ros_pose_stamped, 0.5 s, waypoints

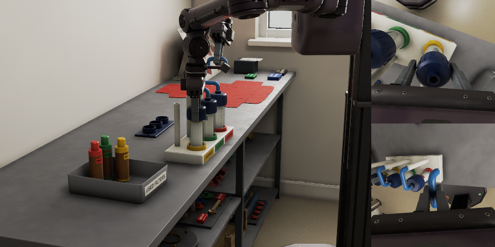R 381 -157 252, 12 39 -91, -27 -87 -41, 11. L 443 173 143, 0 0 -100, 5 100 0, 65. Base. Camera 375 1831 582, 6 -96 -27, -100 -6 -1
right_pose: {position: {x: 0.3806, y: -0.1570, z: 0.2520}, orientation: {x: -0.967, y: 0.149, z: -0.032, w: 0.207}}
right_gripper: {position: 0.0107}
left_pose: {position: {x: 0.4432, y: 0.1727, z: 0.1431}, orientation: {x: 0.023, y: 1.000, z: -0.001, w: 0.001}}
left_gripper: {position: 0.0647}
base: {forward: 0.0000, left: 0.0000, turn_left: 0.000}

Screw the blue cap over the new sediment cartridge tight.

right_pose: {position: {x: 0.3805, y: -0.1571, z: 0.2520}, orientation: {x: -0.966, y: 0.152, z: -0.032, w: 0.205}}
right_gripper: {position: 0.0000}
left_pose: {position: {x: 0.4433, y: 0.1728, z: 0.1434}, orientation: {x: 0.002, y: 1.000, z: 0.000, w: 0.000}}
left_gripper: {position: 0.0487}
base: {forward: 0.0001, left: -0.0002, turn_left: -0.001}
